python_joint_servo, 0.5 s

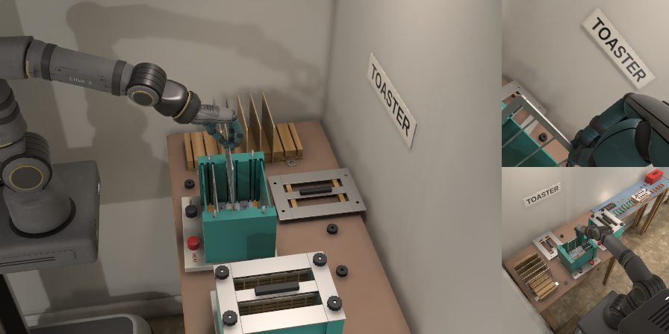R joints -8 -13 -23 115 11 28 -21, 484 -89 264, 23 -2 -97, 97 -6 23, 0, tips 13 35 104, 18 43 106, 3 44 105. Torso joints 530. Base. Camera 367 -1020 1009, 13 75 -65, 99 -17 0
arm.servo_j([-0.136, -0.219, -0.400, 2.003, 0.193, 0.485, -0.366])
arm.gripper.move(0.000)
arm.move_thumb(0.013, 0.035, 0.104)
arm.move_index(0.018, 0.043, 0.106)
arm.move_middle(0.003, 0.044, 0.105)
torso.move(0.530)
base.move(0.000, 0.000, 0.000)

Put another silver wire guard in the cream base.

arm.servo_j([-0.303, -0.144, -0.586, 2.190, 0.485, 0.238, -0.679])
arm.move_thumb(0.020, 0.075, 0.074)
arm.move_index(0.014, 0.010, 0.083)
arm.move_middle(0.004, 0.029, 0.095)
